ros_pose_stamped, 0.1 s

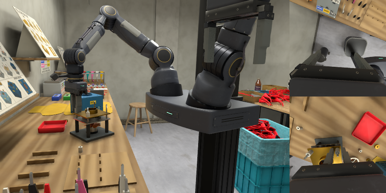R 485 -202 117, 0 0 -100, 31 -95 0, 27. L 299 439 343, 0 0 -100, 0 -100 0, 110. Base. Camera 654 744 337, -46 -87 -17, -88 47 2
right_pose: {position: {x: 0.4846, y: -0.2017, z: 0.1168}, orientation: {x: 0.988, y: 0.156, z: 0.000, w: 0.000}}
right_gripper: {position: 0.0267}
left_pose: {position: {x: 0.2990, y: 0.4387, z: 0.3431}, orientation: {x: 1.000, y: 0.000, z: -0.001, w: 0.000}}
left_gripper: {position: 0.1100}
base: {forward: 0.0000, left: 0.0000, turn_left: 0.000}

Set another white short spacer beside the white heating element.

right_pose: {position: {x: 0.4846, y: -0.2012, z: 0.1171}, orientation: {x: 0.988, y: 0.156, z: 0.000, w: 0.001}}
right_gripper: {position: 0.0000}
left_pose: {position: {x: 0.2992, y: 0.4386, z: 0.3431}, orientation: {x: 1.000, y: 0.000, z: 0.000, w: 0.000}}
